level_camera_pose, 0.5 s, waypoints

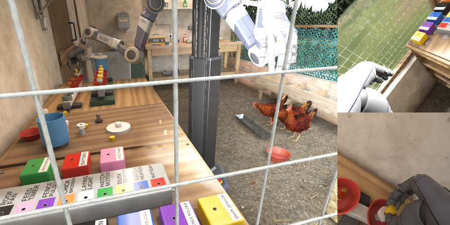R -576 248 1354, -1 100 0, -99 -1 -14, 10, tips 14 34 124, 24 59 125, 6 60 125, -10 42 56, -22 42 51. L 276 111 624, 0 100 0, 11 0 99, 96, tips 15 12 123, 21 -106 124, 4 -106 125, -13 -107 122, -28 -104 102. Base. Camera 1221, -1 38 93, 100 2 0
R356562588499600500401499486010t500500500i500500500m500500500r500500500l500500500 L569528406500600500511500599096t500500500i500500500m500500500r500500500l500500500 B500500500

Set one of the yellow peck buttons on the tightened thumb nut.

R356561589500600500401500486000t502508498i499495498m500496498r500499500l501499500
